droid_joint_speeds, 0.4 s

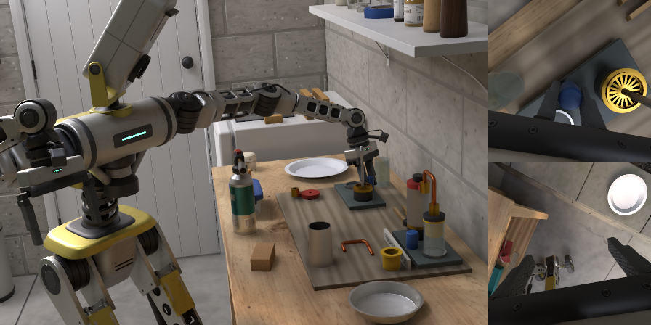R joints 132 85 -101 123 -79 104 -136, 339 -360 316, 22 -1 -97, -9 -100 -1, 110. L joints 59 85 -89 39 126 -61 -59, 303 736 53, 26 -1 -97, -5 -100 0, 29. Torso joints 358. Base. Camera 1368 -1006 772, -64 71 -29, 75 65 -8

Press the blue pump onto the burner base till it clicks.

[0.00, -0.03, 0.00, 0.00, 0.01, 0.00, 0.03, 0.00, -0.14, -0.16, -0.02, -0.25, 0.20, 0.02, -0.16, 0.83, -0.001, 0.000, 0.000, 0.000]
